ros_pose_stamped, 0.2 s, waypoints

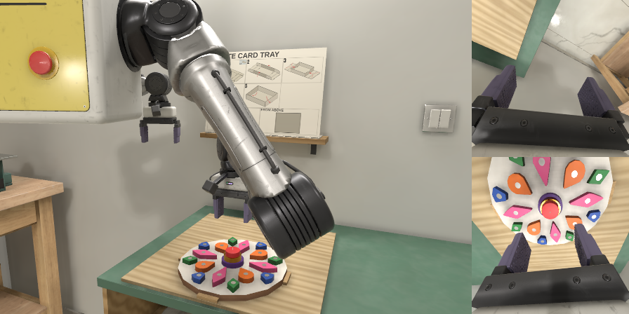R 200 -330 1008, 0 0 -100, 30 95 0, 67. L 442 -75 1166, 0 0 -100, 0 100 0, 94. Base. Camera -552 -378 1290, 98 6 -18, 6 -100 1
right_pose: {position: {x: 0.2002, y: -0.3302, z: 1.0079}, orientation: {x: 0.152, y: 0.988, z: 0.001, w: 0.001}}
right_gripper: {position: 0.0671}
left_pose: {position: {x: 0.4422, y: -0.0754, z: 1.1658}, orientation: {x: 0.000, y: -1.000, z: 0.000, w: 0.000}}
left_gripper: {position: 0.0940}
base: {forward: 0.0000, left: 0.0000, turn_left: 0.000}

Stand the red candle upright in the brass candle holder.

right_pose: {position: {x: 0.2003, y: -0.3308, z: 1.0117}, orientation: {x: 0.151, y: 0.988, z: 0.001, w: 0.000}}
right_gripper: {position: 0.0940}
left_pose: {position: {x: 0.4423, y: -0.0757, z: 1.1659}, orientation: {x: 0.000, y: -1.000, z: 0.000, w: 0.000}}
